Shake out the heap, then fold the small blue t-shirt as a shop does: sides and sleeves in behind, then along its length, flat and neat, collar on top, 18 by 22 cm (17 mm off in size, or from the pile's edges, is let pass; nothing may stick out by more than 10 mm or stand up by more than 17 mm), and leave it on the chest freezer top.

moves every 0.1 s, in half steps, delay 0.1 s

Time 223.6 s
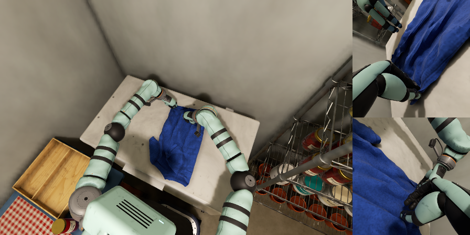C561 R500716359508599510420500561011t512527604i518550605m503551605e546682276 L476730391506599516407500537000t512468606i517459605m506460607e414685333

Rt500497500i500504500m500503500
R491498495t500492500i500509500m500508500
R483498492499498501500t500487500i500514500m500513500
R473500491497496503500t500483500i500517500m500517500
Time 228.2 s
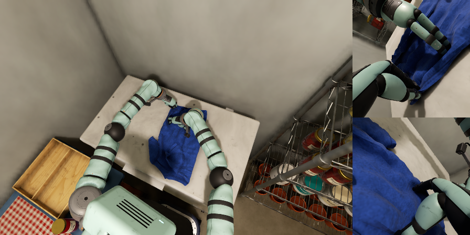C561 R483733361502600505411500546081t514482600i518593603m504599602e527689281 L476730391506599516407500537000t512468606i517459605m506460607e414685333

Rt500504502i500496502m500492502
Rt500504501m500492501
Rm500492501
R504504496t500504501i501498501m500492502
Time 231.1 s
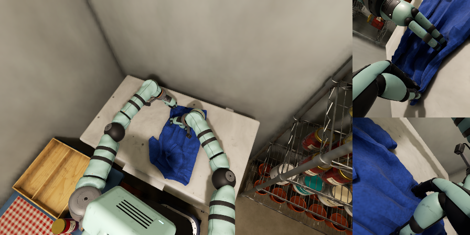C561 R484732360502600505411499546081t513490603i518590604m503589605e530689280 L476730391506599516407500537000t512468606i517459605m506460607e414685333

Rt500501500
Rm501497501
Rt500502501
Rt500503501
Rt501504501
Rt501504501
Rm501497501
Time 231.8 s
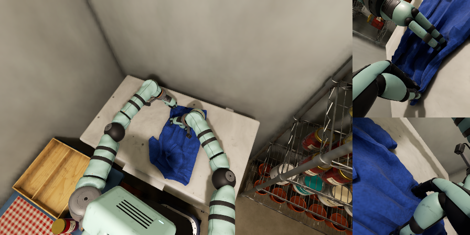C561 R484732360502600505411499546081t513493604i518589604m503589605e530689280 L476730391506599516407500537000t512468606i517459605m506460607e414685333

hold
Rt501502500
hold
Rt500501499
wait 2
Rt500501501
hold
R501494496500500500500m500498501
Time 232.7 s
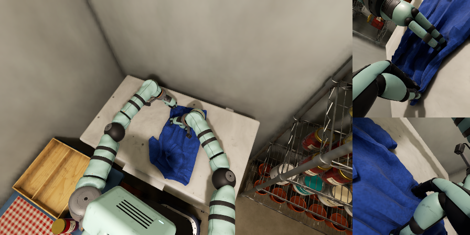C561 R484732360502600505411499546081t513494603i518589604m504589605e530689280 L476730391506599516407500537000t512468606i517459605m506460607e414685333

R501482496499498499500t500500499
R501470496t500498500
R498456493500498497500t499496500m500501499
R495448490m500502499
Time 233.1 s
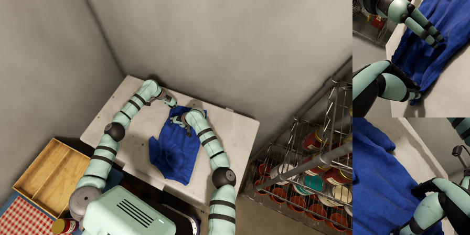C561 R484729360502600504411500546081t513494603i518589604m504588606e530688281 L476730391506599516407500537000t512468606i517459605m506460607e414685333

R488452483497498500500t500497500
R481458477
R474462470499498501500
R463466463497498503500
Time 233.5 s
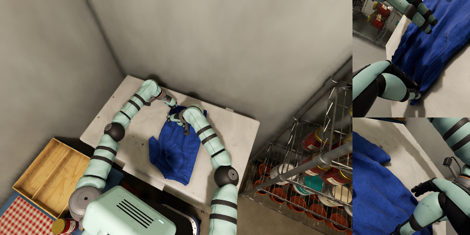C561 R482719357503600504411501545081t513489603i518589604m504589605e532683281 L476730391506599516407500537000t512468606i517459605m506460607e414685333

R453472453496498502500
R450478451
R458486457499498501500
R469492468
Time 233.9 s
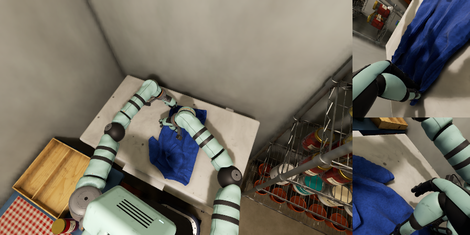C561 R472714348502600502410501544081t513489603i518589604m504589605e535682281 L476730391506599516407500537000t512468606i517459605m506460607e414685333

R485494483499498501500
R497496494
hold
hold
